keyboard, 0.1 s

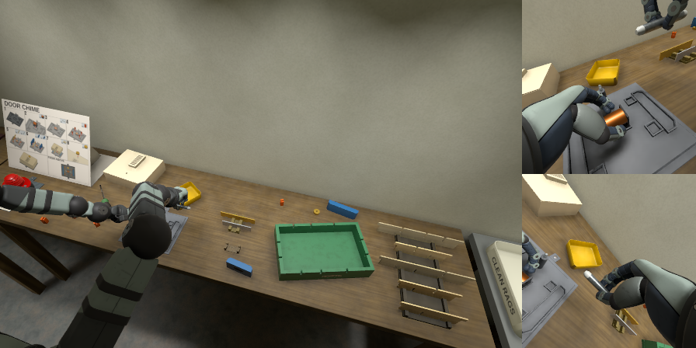R -264 823 607, 0 100 0, 25 0 97, 6, tips 13 30 104, 20 49 106, 6 49 104, -8 36 46. L -386 930 600, 54 81 -20, -27 -6 -96, 33, tips 12 -16 104, 17 -61 105, 5 -62 105, -8 -36 49. Base. Camera 972, 3 72 69, 100 -5 0

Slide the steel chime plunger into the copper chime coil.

R> x6 L> r9 z3 index 0 1 0 middle 0 1 0 ring 0 1 2
